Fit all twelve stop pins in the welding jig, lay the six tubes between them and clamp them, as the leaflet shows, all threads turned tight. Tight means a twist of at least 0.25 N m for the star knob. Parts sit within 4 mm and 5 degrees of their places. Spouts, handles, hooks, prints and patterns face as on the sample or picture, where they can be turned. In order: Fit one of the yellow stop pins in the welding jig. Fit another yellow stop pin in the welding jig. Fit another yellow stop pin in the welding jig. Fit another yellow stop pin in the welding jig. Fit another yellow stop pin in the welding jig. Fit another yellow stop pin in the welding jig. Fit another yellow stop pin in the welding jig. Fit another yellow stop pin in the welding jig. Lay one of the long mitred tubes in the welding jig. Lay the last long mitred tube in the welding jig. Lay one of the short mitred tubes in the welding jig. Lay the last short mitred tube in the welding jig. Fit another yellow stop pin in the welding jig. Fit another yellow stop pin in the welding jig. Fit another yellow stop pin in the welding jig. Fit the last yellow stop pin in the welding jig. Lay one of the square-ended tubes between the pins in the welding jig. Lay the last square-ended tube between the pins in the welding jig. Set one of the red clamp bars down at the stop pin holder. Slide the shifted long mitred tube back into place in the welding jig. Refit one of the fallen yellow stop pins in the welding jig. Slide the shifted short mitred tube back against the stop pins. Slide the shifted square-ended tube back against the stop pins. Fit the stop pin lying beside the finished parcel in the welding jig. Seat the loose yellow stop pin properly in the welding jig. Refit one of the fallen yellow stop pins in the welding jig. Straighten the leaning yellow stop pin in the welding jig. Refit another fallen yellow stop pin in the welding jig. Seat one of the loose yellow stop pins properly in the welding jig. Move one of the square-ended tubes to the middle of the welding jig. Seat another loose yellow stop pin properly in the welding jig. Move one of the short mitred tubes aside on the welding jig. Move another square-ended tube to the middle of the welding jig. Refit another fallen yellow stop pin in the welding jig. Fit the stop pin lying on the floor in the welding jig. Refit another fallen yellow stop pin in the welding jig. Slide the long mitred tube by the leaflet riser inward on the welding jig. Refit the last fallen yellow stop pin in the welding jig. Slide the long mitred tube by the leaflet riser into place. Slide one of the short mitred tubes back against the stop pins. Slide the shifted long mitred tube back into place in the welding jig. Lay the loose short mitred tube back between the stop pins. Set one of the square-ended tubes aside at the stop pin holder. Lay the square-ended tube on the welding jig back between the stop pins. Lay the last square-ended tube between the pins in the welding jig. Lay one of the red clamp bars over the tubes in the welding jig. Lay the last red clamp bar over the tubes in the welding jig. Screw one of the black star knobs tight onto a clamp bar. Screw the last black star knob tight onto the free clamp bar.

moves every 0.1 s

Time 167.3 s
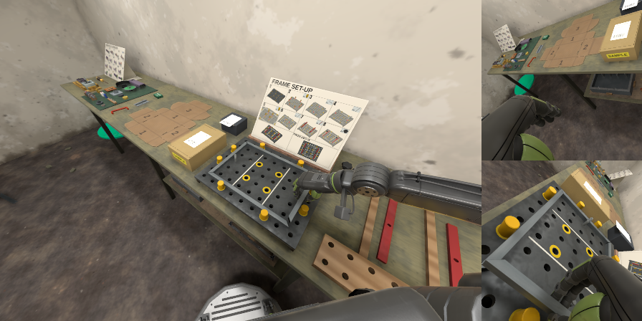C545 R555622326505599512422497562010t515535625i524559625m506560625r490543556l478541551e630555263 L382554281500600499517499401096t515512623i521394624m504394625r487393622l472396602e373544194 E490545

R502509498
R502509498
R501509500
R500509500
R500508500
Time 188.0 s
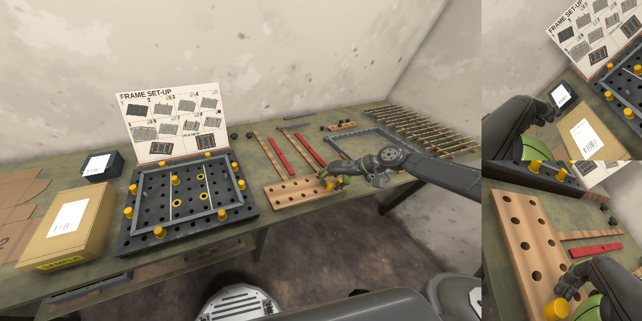C545 R590631346500600500418500557035t515522624i524572625m506571625r490540566l479539560e629557267 L382554281500600499517499401096t515512623i521394624m504394625r487393622l472396602e373544194 E490545

hold
R499500500
R499500500
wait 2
Rt500511500i500490500m500489500
hold
Rt500511500i500490500m500490500
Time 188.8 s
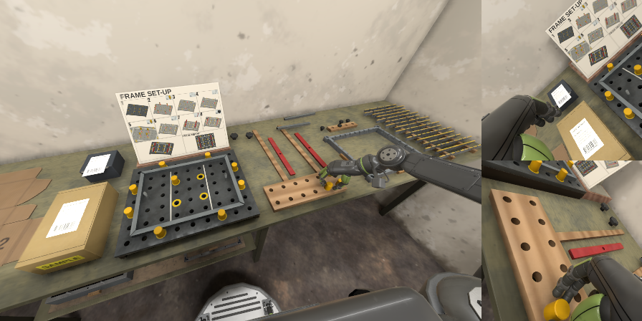C545 R589631346500600500418500557021t515528624i524565625m507564625r490540566l479539560e629557267 L382554281500600499517499401096t515512623i521394624m504394625r487393622l472396602e373544194 E490545

R500499500t500498500i500496500m500501500
Ri500496501
Rt500507498i500499499m500495498l500500499
Rt501514496i499496498m499492497r500500497l500500497
Rt501511497i499498498m499493498l501500497
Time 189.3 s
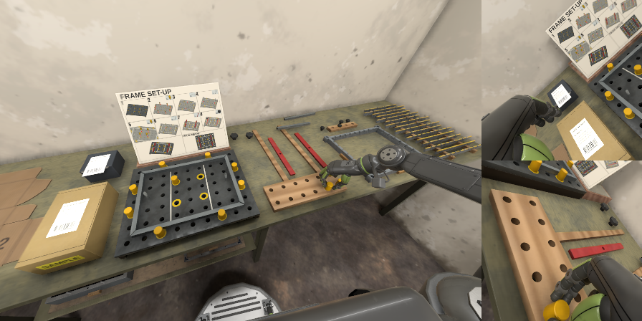C545 R589631346500600500418500557018t515529624i524561625m507563625r490540565l479539559e629557267 L382554281500600499517499401096t515512623i521394624m504394625r487393622l472396602e373544194 E490545

R500495500t501511497i499497499r500500497
R500487500i499496499m500493498r500500497l501501498
R500476500l501500498
R500465500r500500497l500500498
R497459500t500512497i499495499m500492497r500500497l500500498
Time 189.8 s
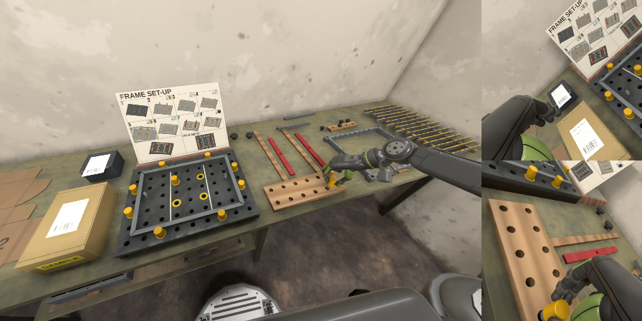C545 R589624346500600500418500557018t515530624i523561625m506563626r491540561l479540555e630555265 L382554281500600499517499401096t515512623i521394624m504394625r487393622l472396602e373544193 E490545

R491457501t500514496i499495498m500491496l500500498
R481461502t500516495i499494498r500501497l500501498
R468469503l500501498
R456480504
R449490505m500490496r499501499l500501498
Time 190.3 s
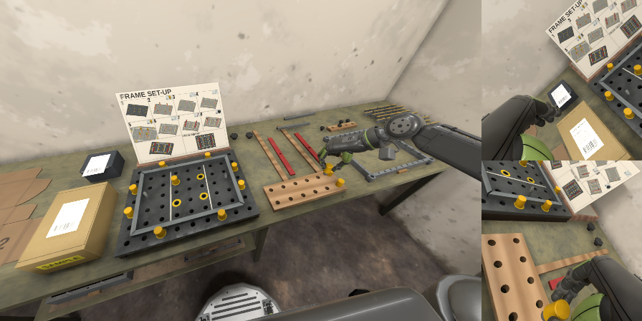C545 R577605347500600500418500557017t515530624i523561625m506563625r491541557l479541552e629555268 L382554281500600499517499401096t515512623i521394624m504394625r487393622l472396602e373544194 E490545

R445496505
R444499505
R444499505r500502499e484502534
R445499505
R445498505
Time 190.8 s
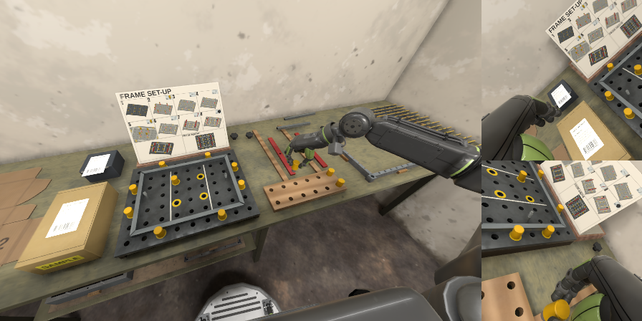C545 R547604350500600499418501557017t515530624i523561625m507563625r490543556l478542551e621557285 L382553281500600499517499401096t515512623i521394624m504394625r487393622l472396602e373544194 E490545

R445499504
R446499504500501501500
R446499504
R446499505
R446498505e461500532
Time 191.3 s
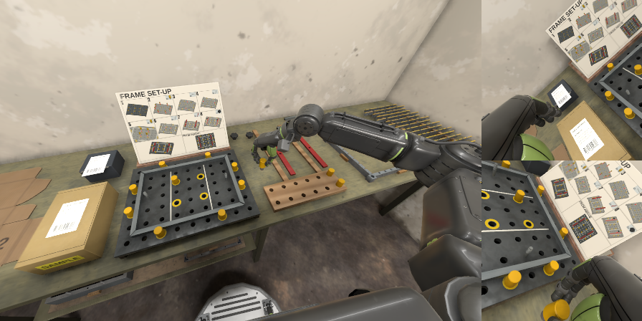C545 R521604352500600499418501558017t515530624i523561625m507563625r490543556l478542551e605560304 L382554281500600499517499401096t515512623i521394624m504394625r487393622l472396602e373544194 E490545

R445498504e458498530
R446499504e456498527
R447499503
R447498504i500496499
R446498504
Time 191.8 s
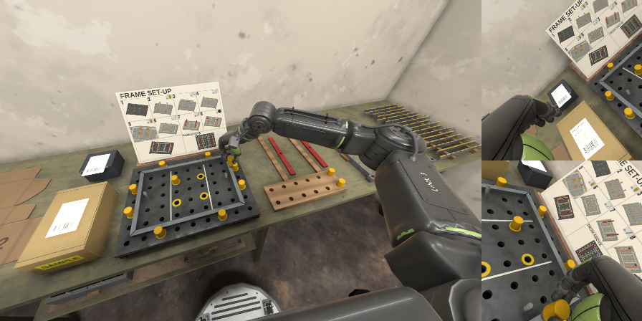C545 R488604356500600499418501558017t515530624i523561625m507563625r490543556l478542551e581559318 L383553281500600499517499401096t515512623i521394624m504394625r487393622l472396602e373544194 E490545

R446499504
R449501504
R452507503e451500506
R462516502501501500500e460505502
R476526502e473513499
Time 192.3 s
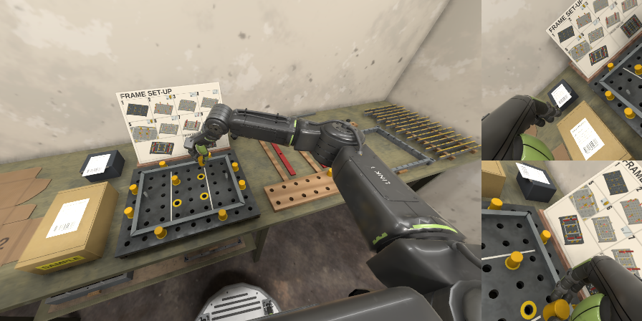C545 R462608358500600499419501558017t515530624i524561625m507563626r490543556l478542551e555560323 L383554281500600499517499401096t515512623i521394624m504394625r487393622l472396602e374544193 E490545

R489531500t500515496m499489495e485517498
R498525500
R501515500
R502506500
hold
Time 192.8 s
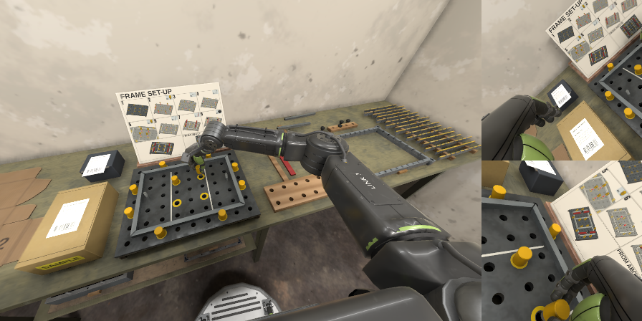C545 R458619358500600499419501558017t515530624i524561625m506563625r490543556l478542551e551567322 L383554281500600499517499401096t515512623i521394624m504394625r487393622l472396602e374544193 E490545

hold
R501498499
hold
hold
R503498498
hold
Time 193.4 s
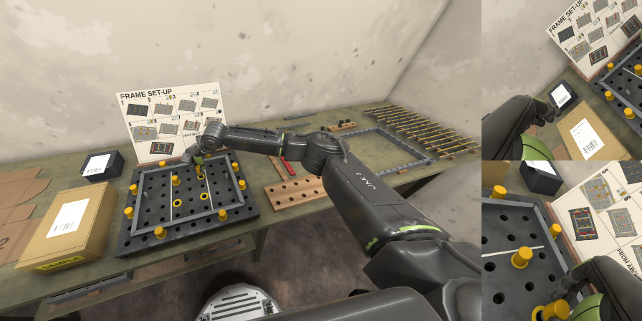C545 R459619358500600499419501558017t515530624i524561625m506563625r490543556l478542551e552567322 L383554281500600499517499401096t515512623i521394624m504394625r487393622l472396602e374544193 E490545

R502498499
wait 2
R500502499
R500506499
R500509499
R501510499
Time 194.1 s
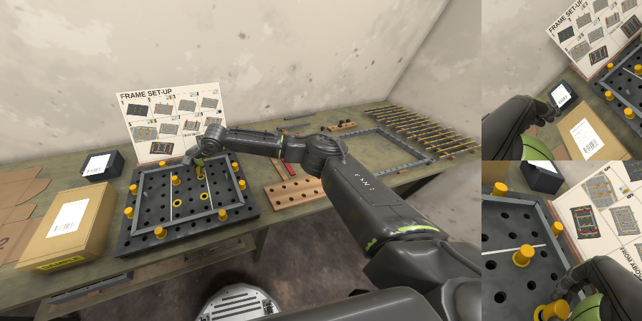C545 R459621358500600499419501558017t515530624i524561625m506563625r490543556l478542551e552568322 L383554281500600499517499401096t515512623i521394624m504394625r487393622l472396602e374544193 E490545

R501511499
R501510499
R501506499
hold
hold
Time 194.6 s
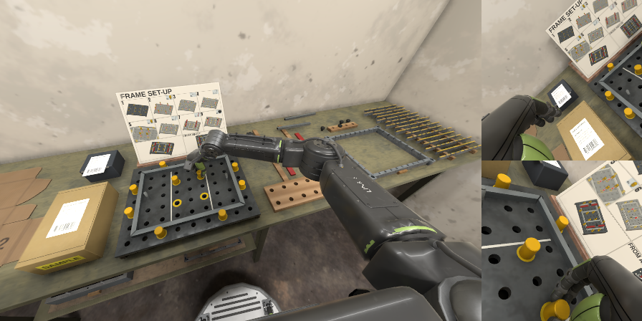C545 R458627358500600499419501558017t515530624i524561625m506563625r490543556l478542551e551571321 L383554281500600499517499401096t515512623i521394624m504394625r487393622l472396602e374544193 E490545

Rt500512496i499498499m499491496
Rt500504499i500499500m500497499
Rt500499500i500501500m500501500
Rt500497500i500503500m501503500
Rt500495500i500505500m500505500
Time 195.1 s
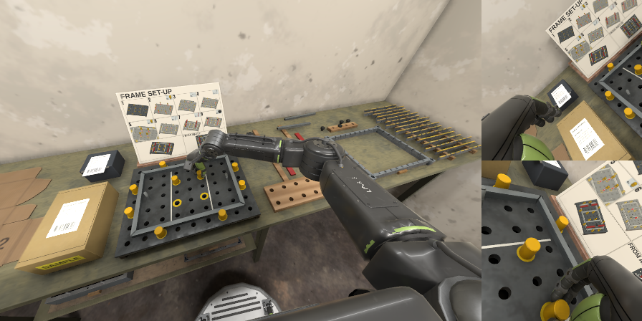C545 R458627358500600499419501558020t515528624i524562625m506564626r490543556l478542551e551571321 L383554281500600499517499401096t515512623i521394624m504394625r487393622l472396602e374544193 E490545

Rt500492500i500509500m500509500r500498504l500499504
Rt500495500m500506500r500499504l500499503
Rr500498507l501498506
R501498499l500499503
R501491499r500500504
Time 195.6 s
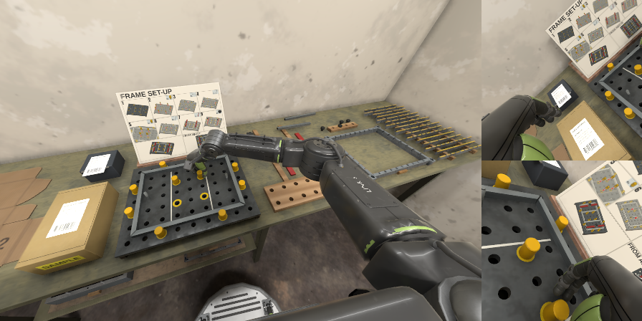C545 R459626358500600499419501558035t515522624i524571625m507572625r490541562l479539556e551571321 L383554281500600499517499401096t515512623i521394624m504394625r487393622l472396602e374544193 E490545

R502481499r500500502l500500502
R506469499500501500500r500500502
R512463500500502500500i500501501e510478504
R529471501500504500500r500500502l500500502
R546485502500506500500
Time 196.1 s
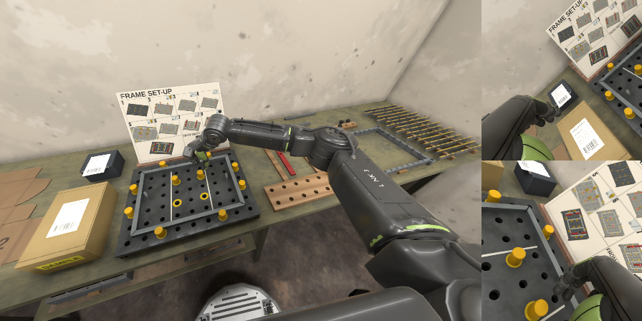C545 R464613358500600500421501561036t515521624i524572626m507572625r490541565l478539558e558563323 L383554281501600499517499401096t515512623i521394624m504394625r487393622l472396602e374544193 E490545

R555494502500507500500
R556498502499508500500
R556499502499508500500l501500500e547499488
R556499502500508500500e547496485
R555499502500507500500e544495483
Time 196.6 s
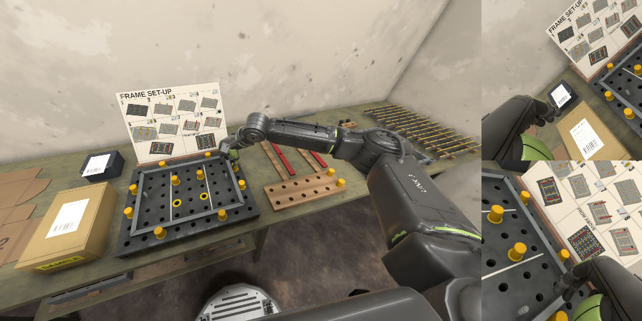C545 R493611360500600499430500572036t515521624i524572626m507572625r490541566l479539559e583562317 L383554281500600499517499401096t515512623i521394624m504394625r487393622l472396602e374544193 E490545

R556499502500507500500
R556499502500508500500
R555499502500508500500
R556500502499508500500
R556500502499508499500
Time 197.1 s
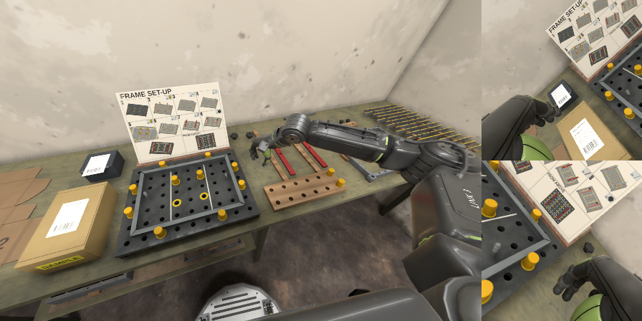C545 R522611361499600499441500581036t515521624i524572626m507572625r490541566l479539559e604561304 L382554281500600499517499401096t515512623i521394624m504394625r487393622l472396602e373544193 E490545

R556499502500508499500
R556499502500508500500e528493471
R555500502500507500500e526493470
R555499503500507500500e523493471
R555499502500508500500
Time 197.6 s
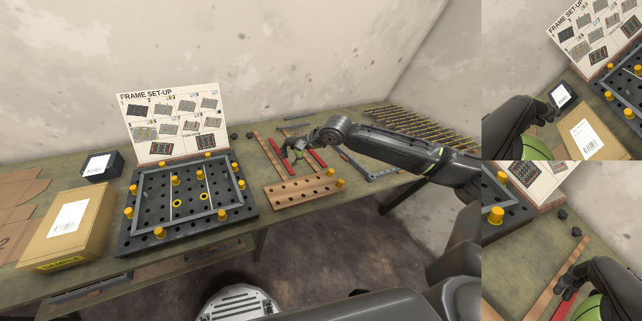C545 R552612362500600500453500588036t515521624i524572626m507572625r490541566l479539559e619558289 L382554281500600499517499401096t515512623i521394624m504394625r487393622l472396602e373544193 E490545

R556499502500508500500
R556499502500508500500
R556500503500508500500
R554500503500508500500
R552502502500508499500
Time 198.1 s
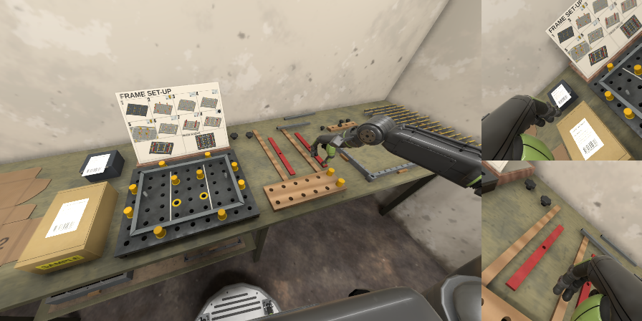C545 R581611364499600500467500594036t515521624i524572626m507572625r490541566l479539559e626556275 L382553281500600499517499401096t515512623i521394624m504394625r487393622l472396602e373544194 E490545

R546508502500506499500
R537516502500505500500
R525523501
R513526500500502500500
R505526500
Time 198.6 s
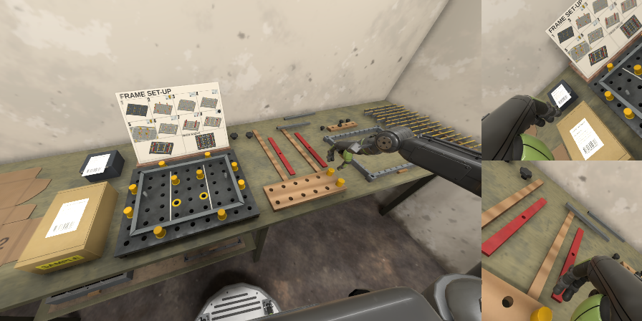C545 R598620364499600500475500597036t515521624i524572626m507572625r490541566l479539559e628557271 L382553281500600499517499401096t515512623i521394624m504394625r487393622l472396602e373544194 E490545

R501525500
R499521500
R500516500
R500509499
hold
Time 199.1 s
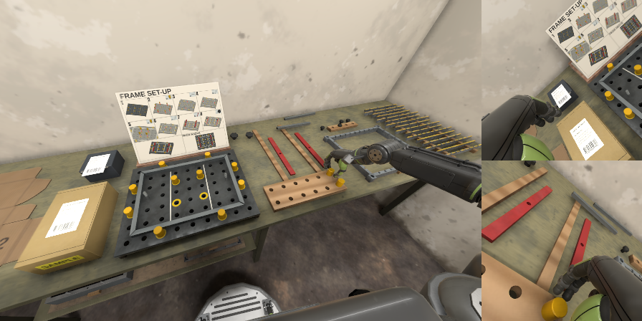C545 R599631364500600500475500597036t515521624i524572626m507572625r490541566l479539559e627559273 L382553281500600499517499401096t515512623i521394624m504394625r487393622l472396602e373544194 E490545

hold
hold
hold
R500499500
R499499501
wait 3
Rt500511500i500487500m500488500
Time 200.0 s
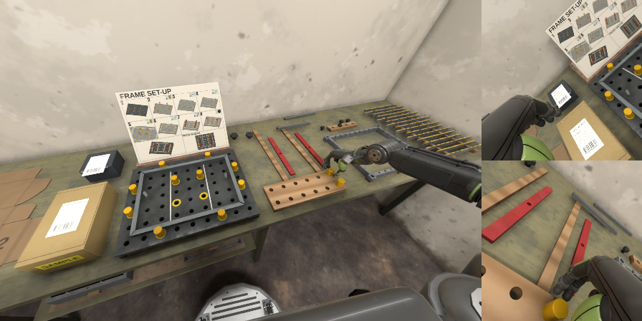C545 R599631365500600500475500597036t515521624i524572626m507572625r490541566l479539559e627559273 L382553281500600499517499401096t515512623i521394624m504394625r487393622l472396602e373544194 E490545

Rt500512500
Rt500511500i499492499m500492500
Rt500499500i499497499m500499499
R500500499t501506498i499495498m499497498r500500499l500500499
Rt501512496i499491498m499493497r500500497l500500497
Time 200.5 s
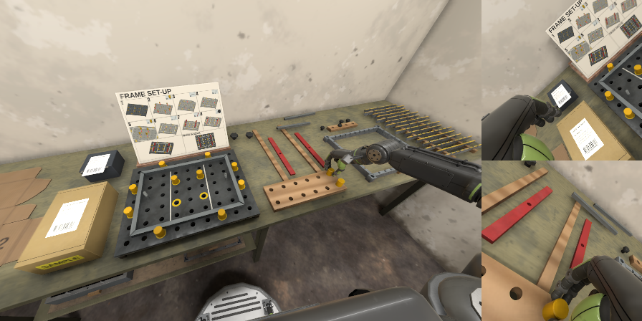C545 R599631365500600500475500597020t515528625i524562626m506563625r490541566l479539559e627559273 L382553281500600499517499401096t515512623i521394624m504394625r487393622l472396602e373544194 E490545

Rt502518495i499490497m499492497
Rt501511497i499493498m500495498r500500497
R500495500r500500497l501501498
R500487500l501501498
R499475500r500500497l501501498
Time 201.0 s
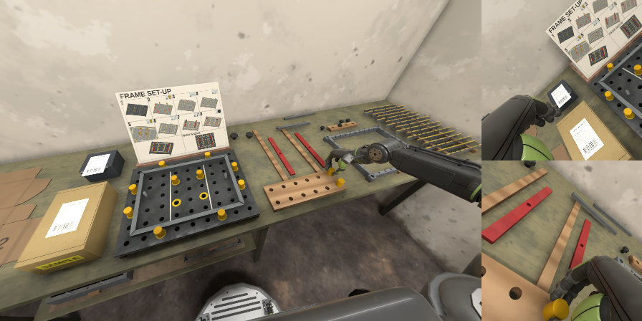C545 R599629364500600499475500597018t515529624i524561626m506562625r490541562l479540555e627559272 L382553281500600499517499401096t515512623i521394624m504394625r487393622l472396602e373544194 E490545

R499464500r500500497l500500498
R496458499t501512497m500495498l500500498
R489457497500499500500t502514496i498493498m500494498r499501497l500500498
R478464494500497500500t502516495i498492497m500493497l500501498
R464475491499495500500e500495504
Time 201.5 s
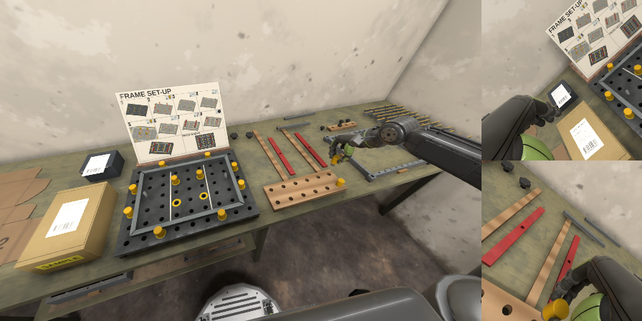C545 R594609363500600500473500596017t515529624i524561626m506562625r490541558l479541552e628556270 L382553281500600499517499401096t515512623i521394624m504394625r487393622l472396602e373544194 E490545

R453486489499493500500r500501498l500501499e498496509
R448494488500493500500i498491497
R446498487500493500500
R445499487500492500500
R445499487500492500500
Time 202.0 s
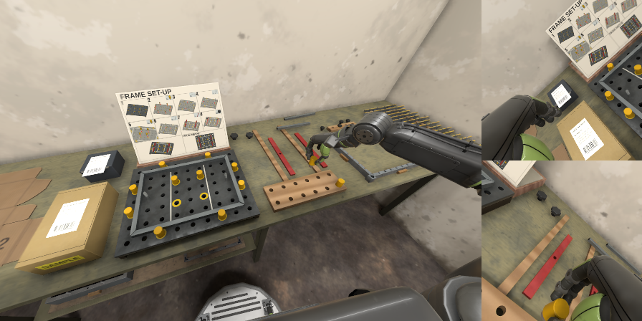C545 R566606357500600499461501592017t515530624i524561625m506562625r490542556l478542551e625556277 L382554281500600499517499401096t515512623i521394624m504394625r487393622l472396602e373544193 E490545

R446499487500492500500
R446499486500492501500
R446499486500492501500e481502529
R446499487500493500500e480501530
R446498487500493500500e474502533
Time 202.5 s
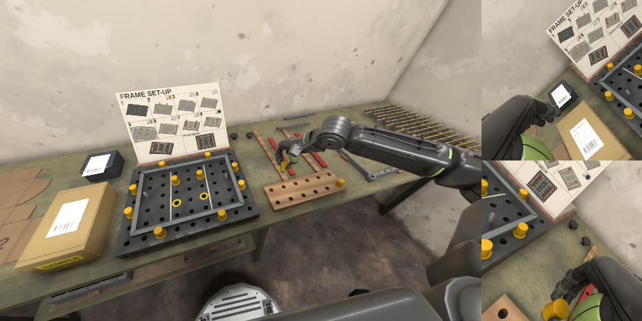C545 R538606350500600499448501586017t515530624i524561625m506562625r490542556l478542551e617558292 L382554281500600499517499401096t515512623i521394624m504394625r487393622l472396602e373544194 E490545

R446499486500492501500e471503532
R447499486500492501500
R446498486500492500500
R446499486500493500500
R447498487500493501500
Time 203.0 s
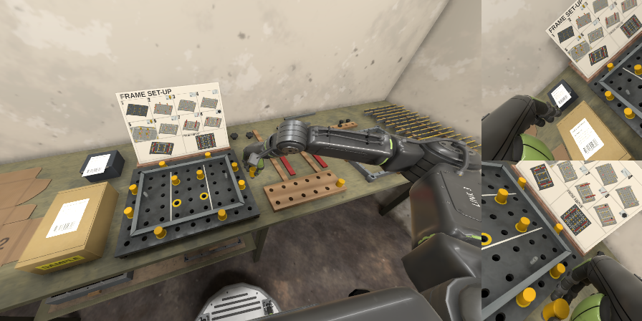C545 R508606343500600499437501577017t515530624i524561625m506562625r490542556l478542551e599560308 L382554281500600499517499401096t515512623i521394624m504394625r487393622l472396602e373544193 E490545

R447499486500492501500e457501525
R447498486500492500500
R448498486500493500500t500516495i499493498r500501500
R448499486501493501500
R448499486501492501500
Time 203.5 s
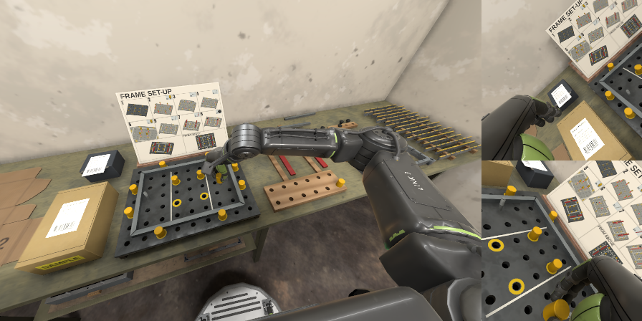C545 R479606336500600499426501568017t515530624i524560625m506563625r490543556l478542551e575561320 L383554281500600499517499401096t515512623i521394624m504394625r487393622l472396602e374544193 E490545

R448498486500492500500e450499509
R447498486500493500500e448496506 Le500501500
R448500486500493501500e450498503
R450503486500493501500
R457508489501494501500
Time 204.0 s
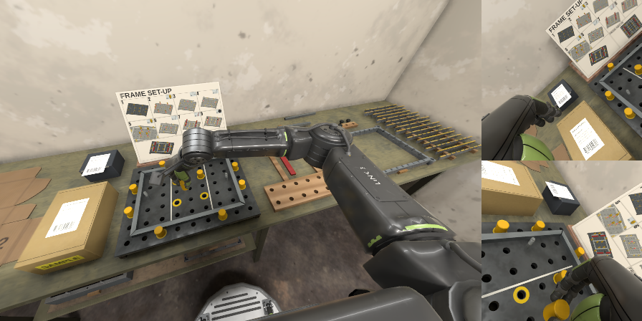C545 R451607329500600499418501557017t515530624i524560625m506563625r490543556l478542551e548561323 L383553281500600499517499401096t515512623i521394624m504394625r487393622l472396602e374544194 E490545

R471521491501495501500
R485528495
R495525498
R500515499
R502505499500500500500
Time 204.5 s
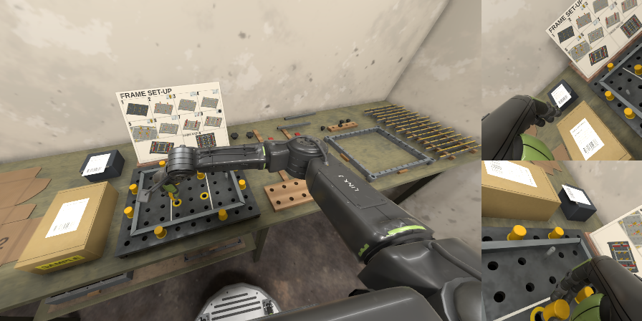C545 R442618327500600499415500553017t514530624i524560625m506563625r490543556l478542551e540568321 L383553281500600499517499401096t515512623i521394624m504394625r487393622l472396602e374544194 E490545

R501500499
hold
hold
hold
hold
R503498499
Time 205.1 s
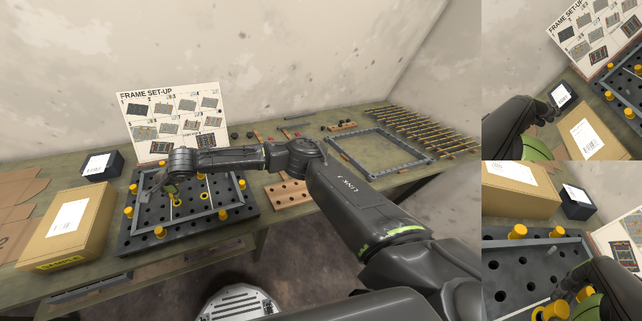C545 R442619327500600499415501553017t514530624i524560625m506563625r490543556l478542551e540568321 L383553281500600499517499401096t515512623i521394624m504394625r487393622l472396602e374544194 E490545

hold
hold
hold
R500501499
R500504498
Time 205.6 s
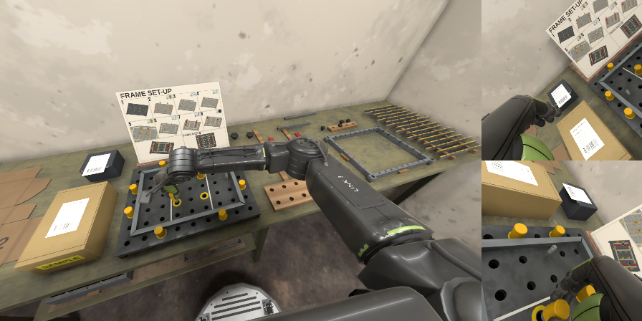C545 R442619327500600499415500553017t514530624i524560625m506563625r490543556l478542551e540568321 L383553281500600499517499401096t515512623i521394624m504394625r487393622l472396602e374544194 E490545

R500505498
R500505499
R501507500
R501509499
R502509499e498502499
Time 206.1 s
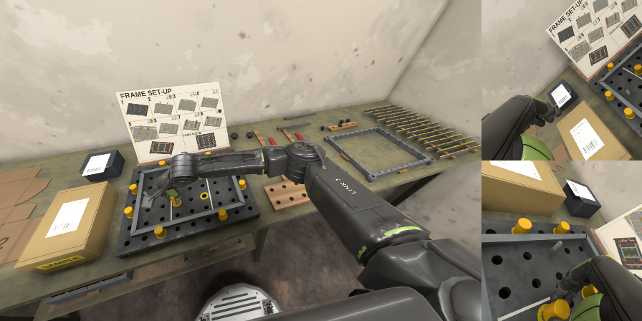C545 R442624327500600499415501553017t514530624i524560625m506563625r490543556l478542551e540571320 L383553281500600499517499401096t515512623i521394624m504394625r487393622l472396602e374544194 E490545

R501508499
hold
R501501499
hold
hold
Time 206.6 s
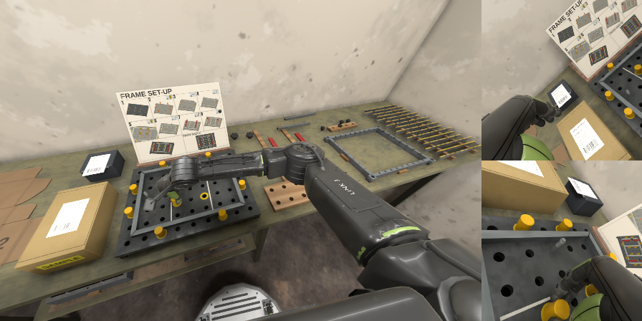C545 R442626327500600499415500553017t514530624i524560625m506563625r490543556l478542551e540572320 L383554281500600499517499401096t515512623i521394624m504394625r487393622l472396602e374544194 E490545

Rt501508498i499497499m500495498
Rt501500500i500499500m500499500
Rt500498500i500502500m500502500
Rt500496500i500504500m500505500
Rt500493500i500512500m500509500r500499502l500499501
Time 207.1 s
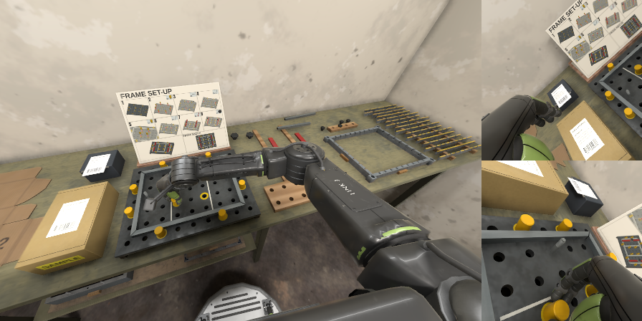C545 R442626327500600499415500553023t515526624i524563625m506566625r490543556l478542551e540572320 L383554281500600499517499401096t515512623i521394624m504394625r487393622l472396602e374544194 E490545

Rt500492500r500498504l500500503
Rt500496500i500507500m500504500r500499503l500499503
Rr500499507l501497504
R502494499t500501500r500499505l501498505
R501486499l500500503
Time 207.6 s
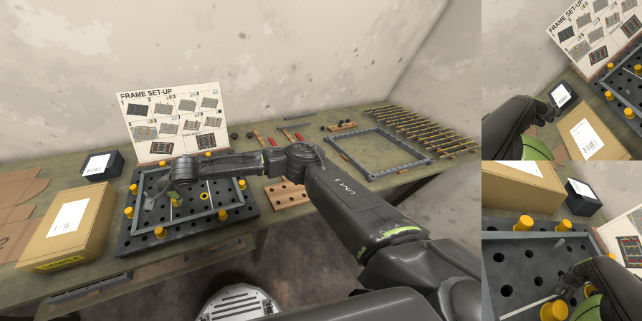C545 R442625327500600499415501553036t515521624i524572626m506572625r490540564l479539557e540571320 L383554281500600499517499401096t515512623i521394624m504394625r487393622l472396602e374544194 E490545

R505476500r500500502l500500503
R513467501r500500502
R528470504500501500500
R544485506e539491505
R554496507500501500500e549496502
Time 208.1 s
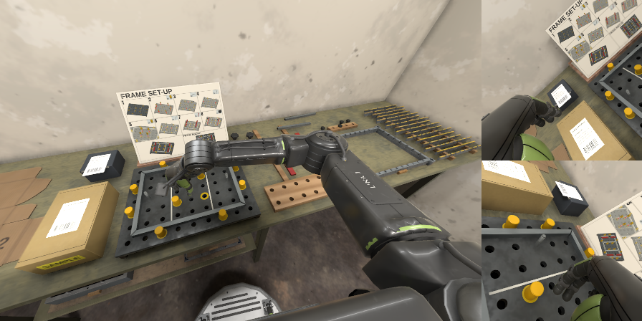C545 R453614329500600499416500554036t515521624i524572626m506572625r490540566l479539559e551565322 L383554281501600499517499401096t515512623i521394624m504394625r487393622l472396602e374544194 E490545

R558499507500501500500e554498498
R557500507499502500500e553499494
R556500507e554498490
R556499507500501499500e553497486
R557499508500501499500e552495482
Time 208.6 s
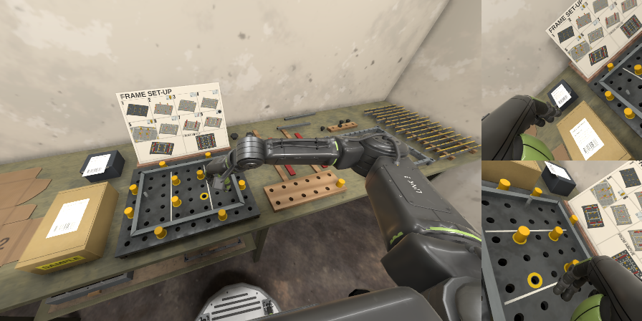C545 R485614333500600499417500556036t515521624i524572626m506572625r490540566l479539559e580564318 L383554281501600499517499401096t515512623i521394624m504394625r487393622l472396602e374544194 E490545

R557499508500501500500e550493478
R557499508500501500500
R556499507500502500500
R556500507
R557499508
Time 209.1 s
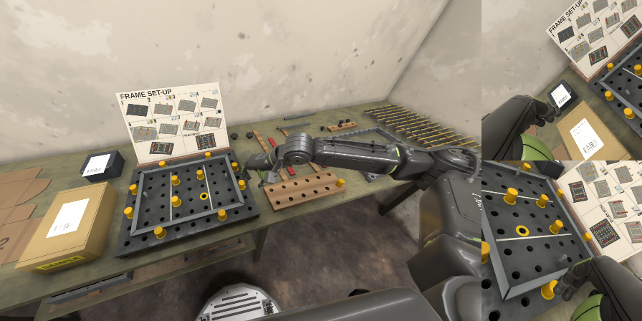C545 R512614337500600500419500558036t515521624i524572626m506572625r490540566l479539559e606562303 L382554281500600499517499401096t515512623i521394624m504394625r487393622l472396602e373544194 E490545

R557499508500501500500
R557499508500502499500
R556500508499502499500
R556500508
R556500508500501500500
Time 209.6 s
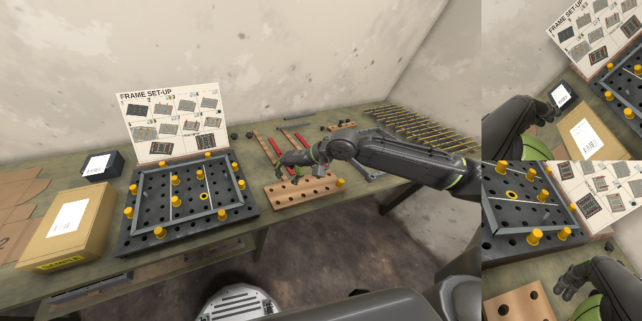C545 R545614342500600499420500560036t515521624i524572626m506572625r490540566l479539559e622558283 L382554281500600499517499401096t515512623i521394624m504394625r487393622l472396602e373544194 E490545

R557499509
R557499508500502500500
R556500508
R555500508500501499500
R556500509500501499500
